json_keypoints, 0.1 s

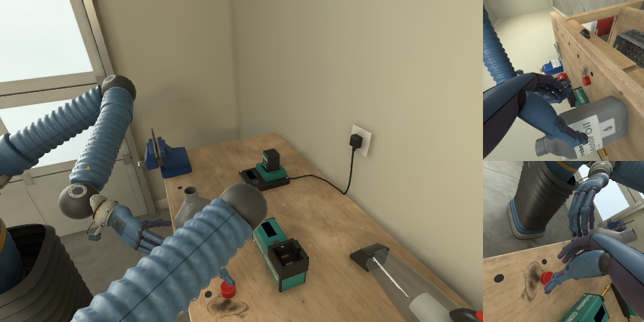R 692 -355 102, 7 -10 -99, -55 82 -12, 59, tips 15 4 143, 23 78 142, 6 78 142, -11 79 137. L 611 -222 125, 84 11 -53, -17 98 -7, 96, tips 15 14 141, 23 -97 142, 6 -97 142, -10 -98 137. Camera 640 -740 636, 26 81 -53, 94 -34 -5
{"right": {"points": [683.4, -343.0, 221.6, 713.4, -387.2, 107.2, 669.9, -322.2, 97.8], "thumb": [14.7, 4.5, 143.4], "index": [23.0, 78.3, 142.3], "middle": [5.6, 78.2, 142.5], "ring": [-10.8, 79.0, 137.4]}, "left": {"points": [510.0, -235.3, 188.9, 601.0, -165.5, 121.4, 620.6, -279.1, 128.9], "thumb": [15.1, 13.8, 141.4], "index": [22.8, -96.5, 142.3], "middle": [6.2, -96.8, 142.4], "ring": [-10.4, -97.8, 137.5]}}

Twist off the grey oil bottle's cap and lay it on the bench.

{"right": {"points": [662.4, -351.5, 250.4, 692.1, -395.6, 135.9, 648.7, -330.8, 126.6], "thumb": [14.6, 4.3, 143.2], "middle": [5.6, 78.1, 142.5], "ring": [-10.7, 79.1, 137.4]}, "left": {"points": [479.6, -252.7, 217.2, 570.6, -182.6, 149.6, 590.2, -296.5, 157.2], "thumb": [15.1, 14.6, 141.1], "index": [22.8, -96.7, 142.3], "middle": [6.1, -96.6, 142.5], "ring": [-10.4, -98.0, 137.5]}}
